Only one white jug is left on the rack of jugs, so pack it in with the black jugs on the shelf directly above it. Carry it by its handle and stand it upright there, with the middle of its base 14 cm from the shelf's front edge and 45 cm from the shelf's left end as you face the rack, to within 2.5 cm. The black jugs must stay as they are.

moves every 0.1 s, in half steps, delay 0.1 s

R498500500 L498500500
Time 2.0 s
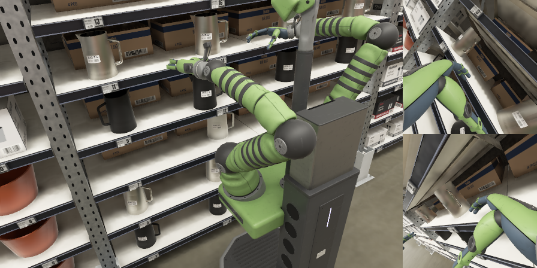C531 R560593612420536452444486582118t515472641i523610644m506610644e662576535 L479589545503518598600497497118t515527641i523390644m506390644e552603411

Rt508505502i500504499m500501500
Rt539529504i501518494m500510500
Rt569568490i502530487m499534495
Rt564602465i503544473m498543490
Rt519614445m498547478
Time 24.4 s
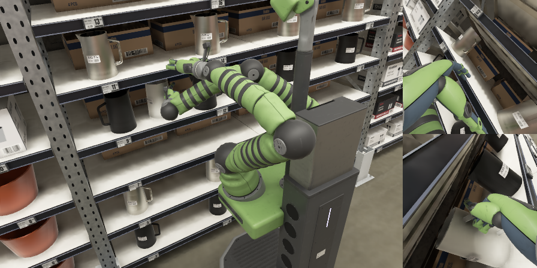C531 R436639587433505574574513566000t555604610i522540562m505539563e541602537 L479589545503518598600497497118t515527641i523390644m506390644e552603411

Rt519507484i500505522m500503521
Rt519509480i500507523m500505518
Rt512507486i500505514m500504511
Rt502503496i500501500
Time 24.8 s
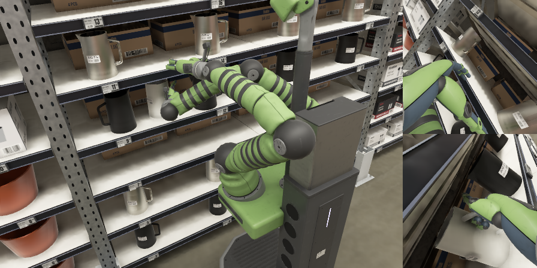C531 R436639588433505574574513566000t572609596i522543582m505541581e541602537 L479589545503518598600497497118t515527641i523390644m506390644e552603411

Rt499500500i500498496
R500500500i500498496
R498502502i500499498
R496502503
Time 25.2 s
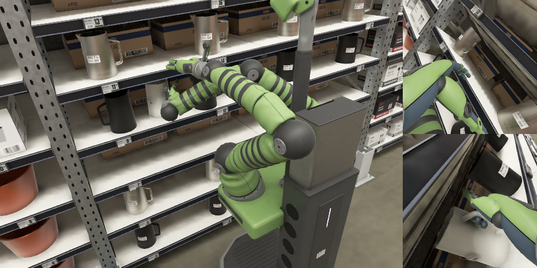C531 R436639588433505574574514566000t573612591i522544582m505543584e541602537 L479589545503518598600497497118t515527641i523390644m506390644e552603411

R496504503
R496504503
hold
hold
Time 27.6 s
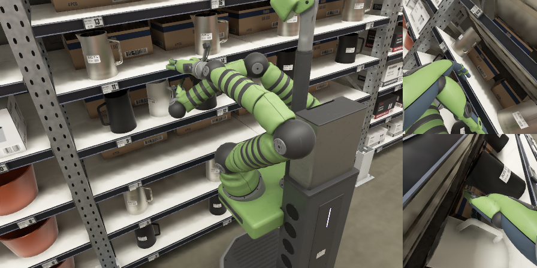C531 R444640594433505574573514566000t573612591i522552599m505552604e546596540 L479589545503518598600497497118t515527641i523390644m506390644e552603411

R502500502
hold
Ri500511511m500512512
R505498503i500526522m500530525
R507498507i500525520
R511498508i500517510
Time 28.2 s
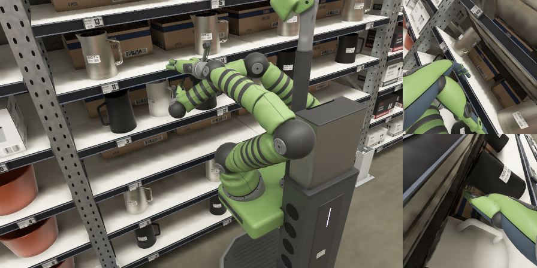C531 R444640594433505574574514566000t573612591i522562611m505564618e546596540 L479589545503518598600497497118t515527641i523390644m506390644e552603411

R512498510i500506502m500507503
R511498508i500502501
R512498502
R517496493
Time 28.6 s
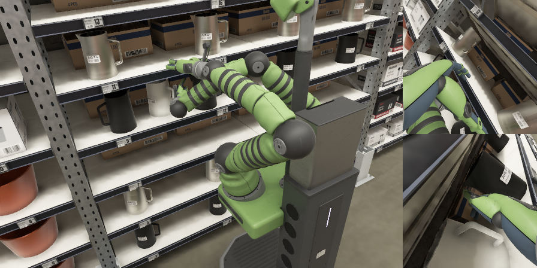C531 R445640596433505574574513566000t573612591i522580622m505583630e547595541 L479589545503518598600497497118t515527641i523390644m506390644e552603411

R527492477
R538490461
R548490444
R553490429
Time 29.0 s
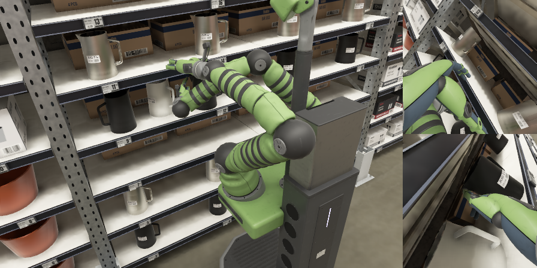C531 R449639593432505574573514567000t573612591i522580622m505584630e549593540 L479589545503518598600497497118t515527641i523390644m506390644e552603411

R551492413
R549494401
R542496398
R537498405
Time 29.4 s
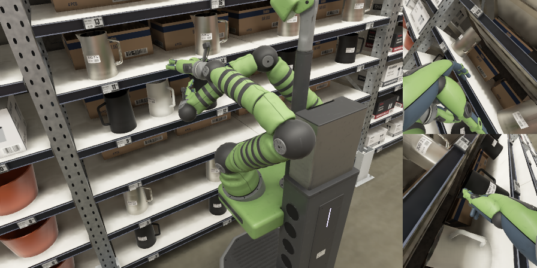C531 R457638578432505574573514567000t573612591i522580622m505584630e555588533 L479589545503518598600497497118t515527641i523390644m506390644e552603411

R530498422
R523500442
R516498463
hold
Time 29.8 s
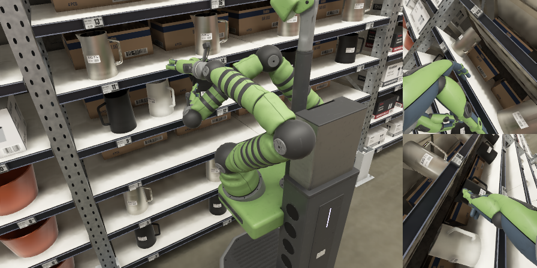C531 R461638566432505574573514567000t573612591i522580622m505584630e556587529 L479589545503518598600497497118t515527641i523390644m506390644e552603411

hold
hold
hold
hold
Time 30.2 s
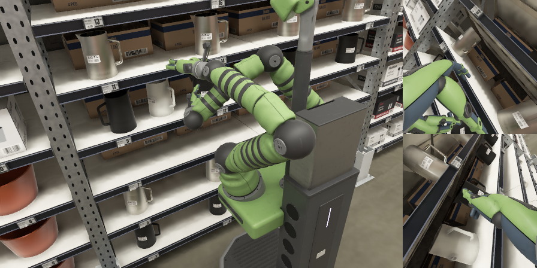C531 R463638564433505574574514566000t573612591i522580622m505584630e557587528 L479589545503518598600497497118t515527641i523390644m506390644e552603411

hold
R502500502
hold
hold
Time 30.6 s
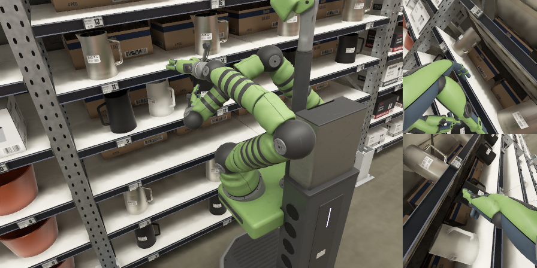C531 R463638564433505574574514566000t573612591i522580622m505584630e557587528 L479589545503518598600497497118t515527641i523390644m506390644e552603411

hold
hold
hold
hold
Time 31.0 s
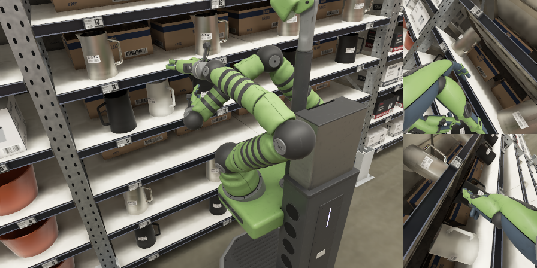C531 R463638564433505574574514566000t573612591i522580622m505584630e557587528 L479589545503518598600497497118t515527641i523390644m506390644e552603411

done
